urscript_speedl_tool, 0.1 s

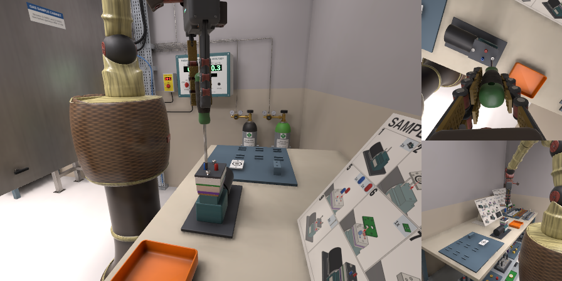R -16 31 427, 0 100 1, 23 1 -97, 30. Camera 336, -1 28 96, 100 3 0

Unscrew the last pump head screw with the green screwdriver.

speedl(in_tool([-0.001, -0.012, 0.001, 0.03, 0.01, 2.18]), a=5)
rq_move(255)
